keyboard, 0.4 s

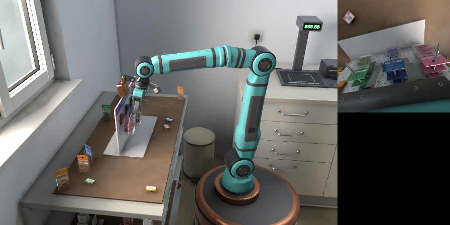R -165 754 1438, -21 98 3, -14 0 -99, 49. Camera 1768, -1 48 88, 100 1 0

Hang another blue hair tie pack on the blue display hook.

> a4 f1 x2
